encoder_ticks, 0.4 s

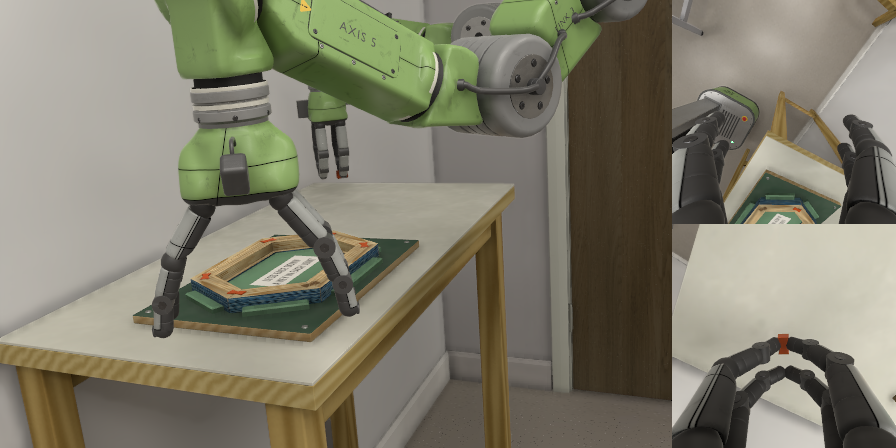R joints 3 5 53 44 134 127 8, 565 -223 62, 1 -1 -100, -56 83 -1, 3, tips 18 -10 146, 18 10 146, -18 7 145, -18 -6 145. L joints 61 -17 60 75 73 -162 -138, 268 529 110, 0 0 -100, 87 49 0, 126, tips 19 74 146, 18 -74 146, -18 -74 146, -18 74 146. Torso joints 784. Base. Camera -62 1024 326, 44 -86 -25, -90 -43 -9
2082,2106,2649,2552,3578,3497,2138,3,18,-10,146,18,10,146,-18,7,145,-18,-6,145,2737,1853,2735,2897,2875,203,474,126,19,74,146,18,-74,146,-18,-74,146,-18,74,146,784,0,0,2048

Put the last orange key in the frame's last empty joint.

1941,2009,2697,2626,3549,3547,2190,0,18,-4,144,18,2,144,-18,4,144,-18,-3,143,2737,1853,2735,2897,2875,203,474,126,19,74,147,18,-74,146,-18,-74,146,-18,74,146,784,0,0,2048
